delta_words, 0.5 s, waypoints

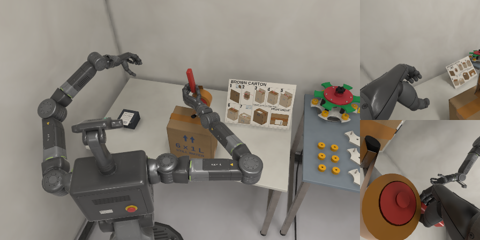R -4 962 1122, 14 -24 96, -98 10 17, 16, tips 7 28 124, 23 58 124, 5 60 125, -12 62 122, -27 65 109. L -290 887 1215, 52 85 9, -36 31 -88, 58, tips 15 -11 125, 21 -83 125, 4 -83 125, -12 -84 121, -26 -82 111. Base. Camera 2228, -5 73 68, 100 7 0

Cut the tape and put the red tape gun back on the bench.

R right 56 near 19 tipaway 1 tipleft 4 close 15t499529489i498484493m500490496r501497499l500499500 L up 1 near 1 close 1t501500499i500501500m500500500r500500500l499496498 B500500500
